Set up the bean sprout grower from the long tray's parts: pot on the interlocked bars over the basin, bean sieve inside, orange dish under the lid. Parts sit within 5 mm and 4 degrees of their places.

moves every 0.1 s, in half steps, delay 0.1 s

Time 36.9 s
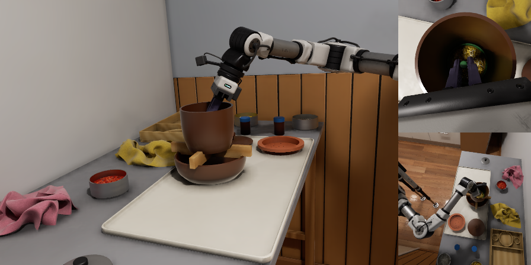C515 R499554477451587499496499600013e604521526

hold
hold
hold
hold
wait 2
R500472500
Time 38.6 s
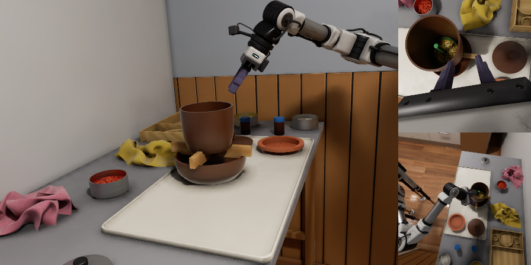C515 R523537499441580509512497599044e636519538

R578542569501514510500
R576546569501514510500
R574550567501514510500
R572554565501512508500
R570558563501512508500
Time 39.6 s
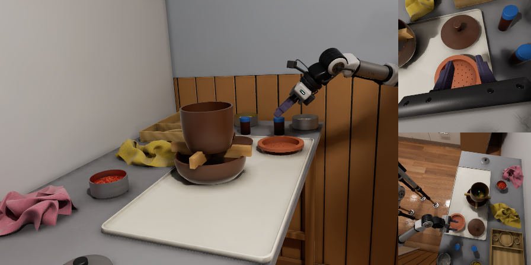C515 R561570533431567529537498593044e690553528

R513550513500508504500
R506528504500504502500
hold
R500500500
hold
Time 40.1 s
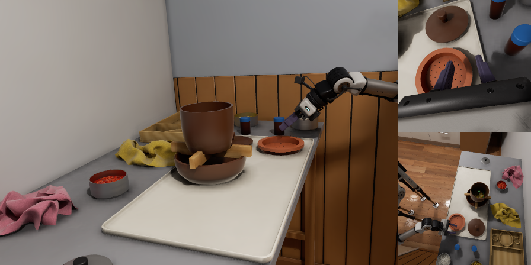C515 R563576535431565531540499591044e693559524

R500504502
R500516504
R500530506
R498534504498500500500
R498532500
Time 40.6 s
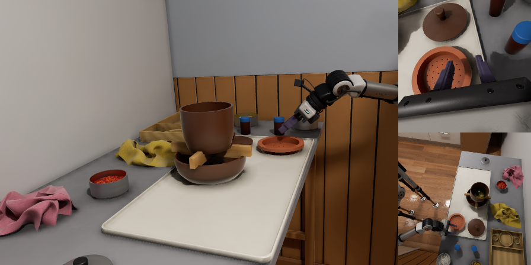C515 R563582535431566531540499591044e693562523

R500528500
R500522500
R500510500
hold
hold
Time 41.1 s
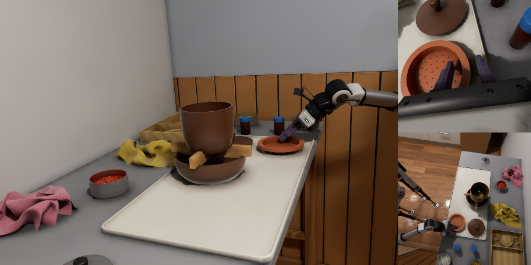C515 R563586535431566531540499591044e693565521

R500500500500500500460
R500500500500500500460
R500500500500500500460
hold
R500500500500500500464
hold
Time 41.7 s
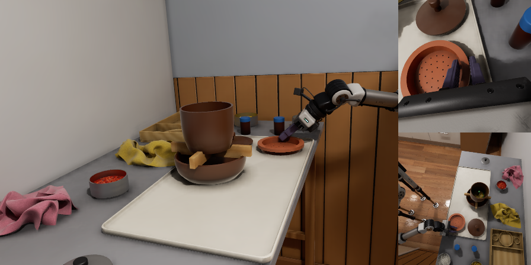C515 R563586535431566531540499591015e693565521

hold
hold
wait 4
R500476500
R500448498
R496420494
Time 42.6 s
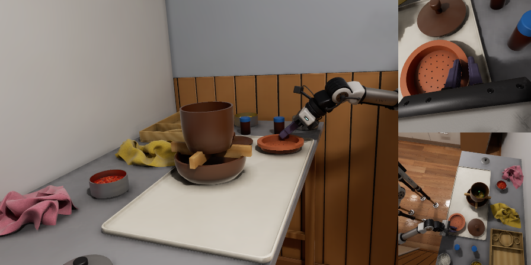C515 R563581535431566531540499591015e693562523

R491406491500500500500
R483400487
R473402480
R464408474
R458414467500502500500
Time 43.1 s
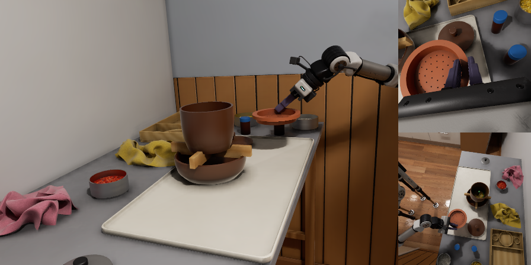C515 R556553530432566531541499591015e682546533

R450420463
R443424458
R437432454
R433440451
R427450449
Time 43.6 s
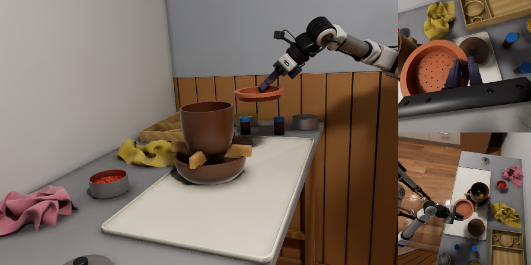C515 R540535518432566532542499591015e658529540

R423456447
R422464443
R422472441
R420482441
R420490441
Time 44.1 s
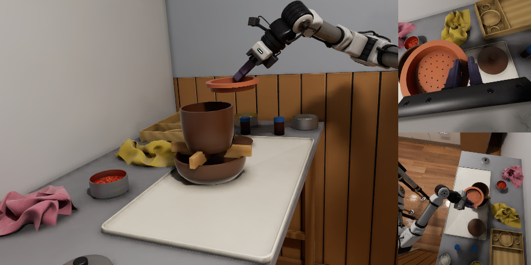C515 R520528504432566532542499591015e631517537

R427504447
R437516454
R456528467
R475532482
R492520493
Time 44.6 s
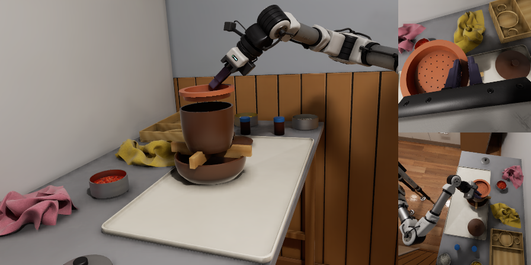C515 R505534494432566532542499591015e615516531

R498506498
hold
hold
R502512498498502502500
R504524496498502504500
R502526498
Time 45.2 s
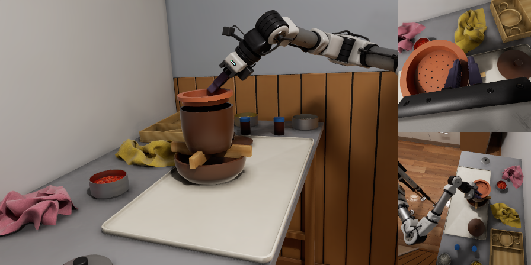C515 R505537493431565532542500591015e615518531

R500522500
R500518500498500500500
R502514500
R502508500
hold
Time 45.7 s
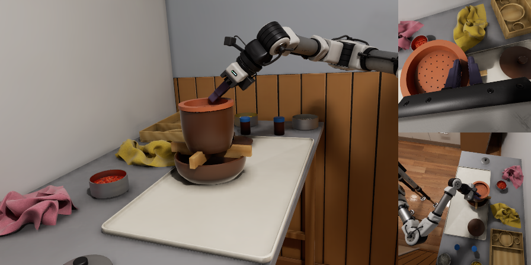C515 R505541493431565532542500591015e615520532

hold
R500502500500500500528
hold
hold
hold
hold
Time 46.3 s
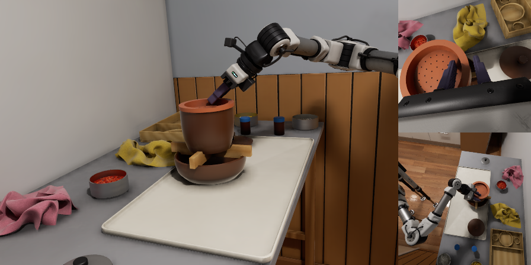C515 R505541493431565532542500591043e615520532

hold
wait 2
R500474502
R501450510
R510450535
R518466563
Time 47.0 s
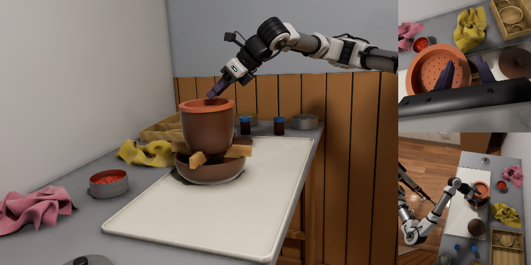C515 R506535495431565532542500591043e617517532

R524490588500498502500
R528512598500498502512
R527530600
R526546594500498500500
R524560588
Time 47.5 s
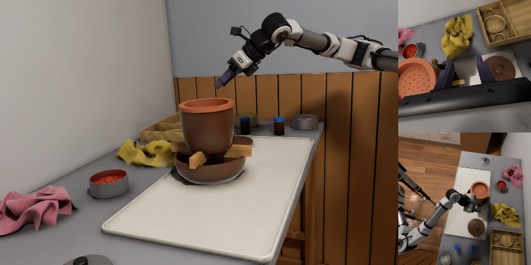C515 R513537519431565531541500591044e635525538

R523570582
R519580569502498502500
R516590559
R511592543e532552498
R508588529e522548495
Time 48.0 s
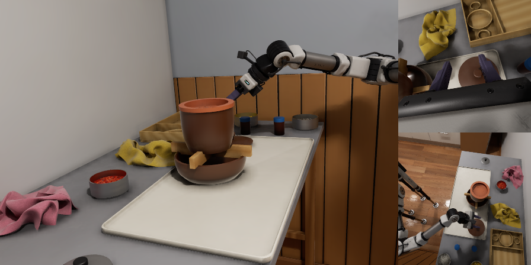C515 R518558538430564530540500592055e648540539

R505572514e514542495
R502554506e510530497
R500530500500498500500
hold
hold
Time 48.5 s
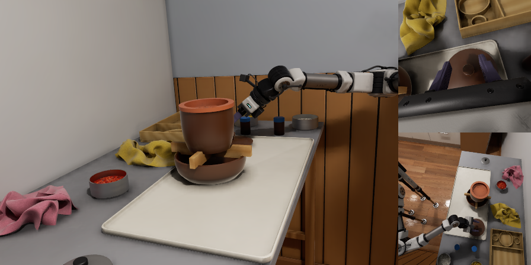C515 R519572541429564530539499592055e650547538

hold
R500518502
R498534504
R498542502
R500536502500502500500
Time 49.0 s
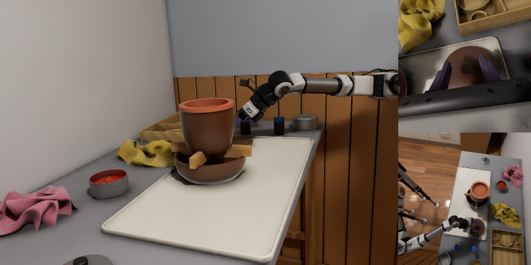C515 R519578541429564530538499592055e650550538

R500530500
R500522500
R500512500
R500504500
hold
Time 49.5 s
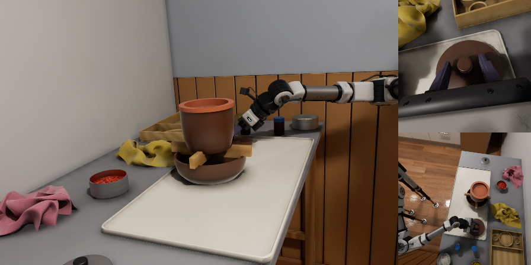C515 R519583541430564530539499592055e650553537

R500500500500500500460
R500500500500500500460
R500500500500500500460
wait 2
R500500500500500500460
R500500500500500500469
hold
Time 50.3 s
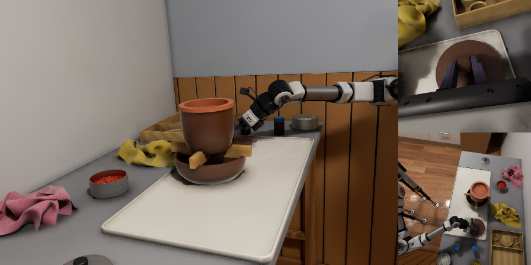C515 R519583541430564530539499592027e650553537

hold
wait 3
R500474500
R500446500
R500416498e493448510
R500402496e491440509
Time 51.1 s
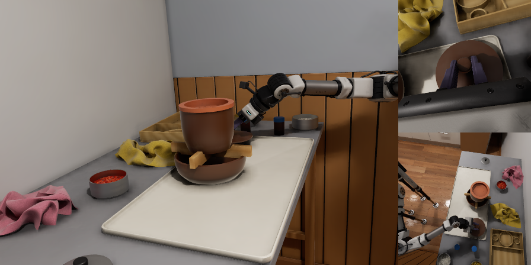C515 R519573541430565530539500592027e650547538

R499394490e489434509
R495396482
R490398471
R487402461
R485410449502498500500
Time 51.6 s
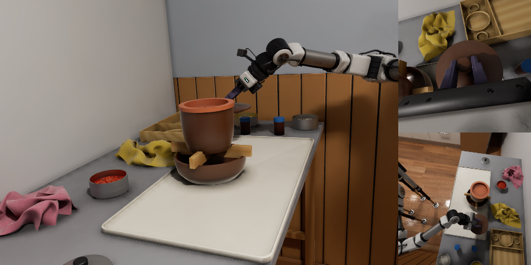C515 R516544534430564530539500592027e644531540

R482418441
R478426432500500500500
R475434424
R473442416
R472452412
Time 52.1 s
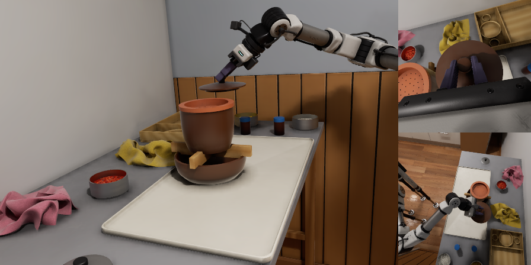C515 R511527516430565530539499592027e630517536

R472462408
R470474404
R470486402
R470496404
R472508412
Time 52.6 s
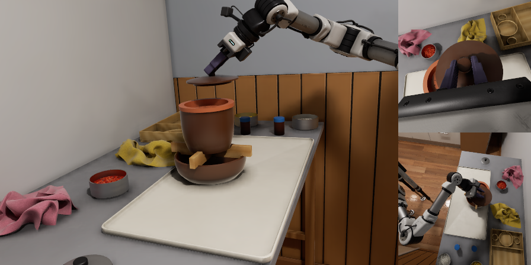C515 R502521488430564530539500592027e612508528

R475522424
R483532449
R492532471
R499520488
R500506496
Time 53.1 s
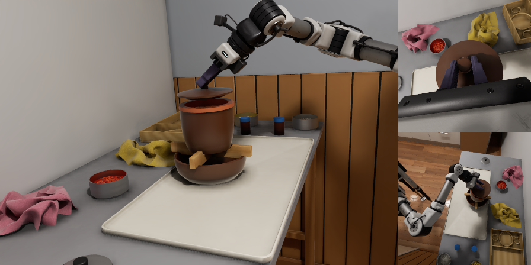C515 R498528478429564530539500592027e604508523

hold
hold
R502508500
R502518502
R502520502
R502516500
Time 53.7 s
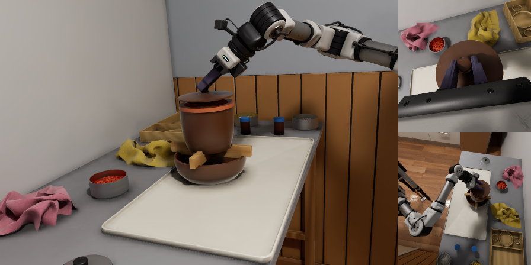C515 R498531478429564530539500592027e604510524

R502512500
R500510500
R500506500
hold
hold
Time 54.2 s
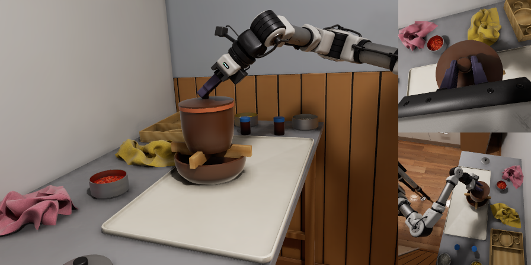C515 R498534478429564530539500592027e604511524

hold
hold
R500500500500500500529
hold
hold
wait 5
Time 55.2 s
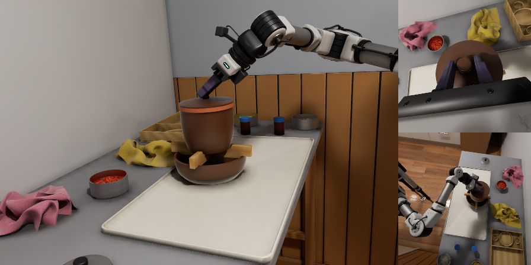C515 R498534478429564530539500592052e604511524

hold
hold
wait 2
R504478498
R512454495
R533440486
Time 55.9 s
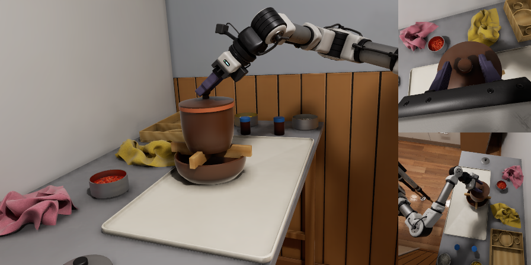C515 R500527477429564530539500592056e604509524

R552440477
R562448474
R562460476
R551470479
R537480484
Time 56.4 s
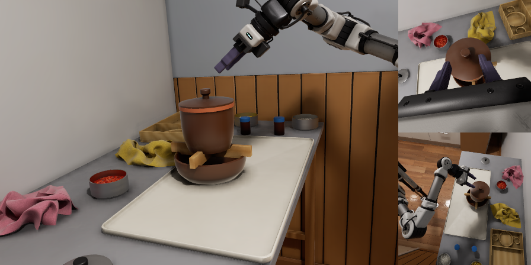C515 R514516471429564530539500592056e610501524

R519490491
hold
hold
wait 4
R502500500
hold
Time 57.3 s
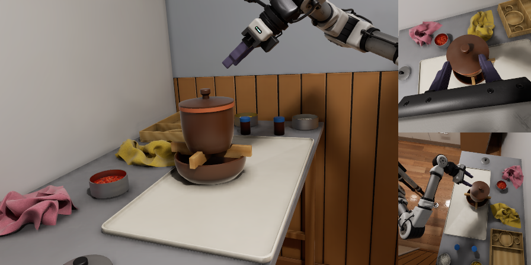C515 R517515470429564530539500592056e610500524

R500500500
hold
hold
hold
hold
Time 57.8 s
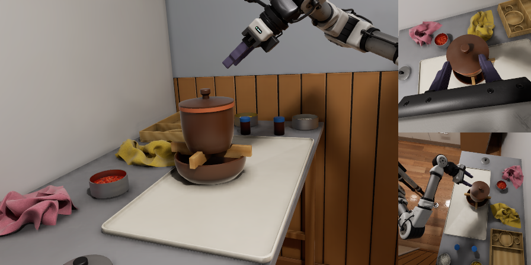C515 R517515470429564530539500592056e610500524

hold
hold
hold
hold
hold
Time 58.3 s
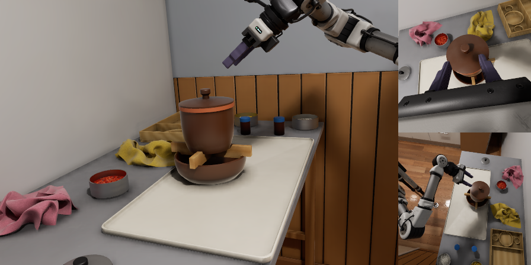C515 R517515470429564530539500592056e610500524

done
